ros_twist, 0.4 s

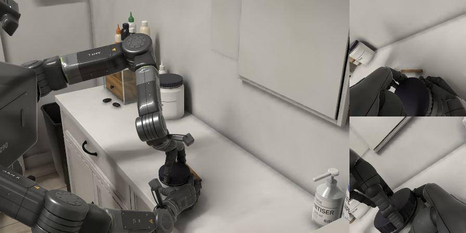R 503 198 48, -46 86 -20, 87 48 9, 96, tips 13 -13 122, 23 101 126, 4 99 126, -13 97 122, -28 104 102. L 498 200 88, 0 -1 -100, -20 -98 0, 89, tips 13 3 125, 20 -102 125, 4 -100 125, -13 -97 122, -28 -97 106. Camera 780 -892 811, -22 87 -43, 97 24 -1

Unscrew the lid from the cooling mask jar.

right_twist: {linear: {x: 0.000, y: -0.001, z: 0.000}, angular: {x: 0.00, y: 0.00, z: 0.00}}
right_gripper: {position: 0.082}
right_thumb: {thumb_x: 0.000, thumb_y: 0.000, thumb_z: 0.000}
right_index: {index_x: 0.000, index_y: 0.000, index_z: 0.000}
right_middle: {middle_x: 0.000, middle_y: 0.000, middle_z: 0.000}
right_ring: {ring_x: 0.000, ring_y: 0.000, ring_z: 0.000}
right_little: {little_x: 0.000, little_y: 0.000, little_z: 0.000}
left_twist: {linear: {x: -0.002, y: -0.001, z: 0.001}, angular: {x: 0.01, y: 0.02, z: 1.68}}
left_gripper: {position: 0.074}
left_thumb: {thumb_x: -0.004, thumb_y: 0.032, thumb_z: 0.013}
left_index: {index_x: -0.001, index_y: -0.021, index_z: 0.002}
left_middle: {middle_x: 0.001, middle_y: -0.009, middle_z: 0.002}
left_ring: {ring_x: 0.000, ring_y: 0.000, ring_z: 0.000}
left_little: {little_x: 0.000, little_y: 0.003, little_z: 0.003}
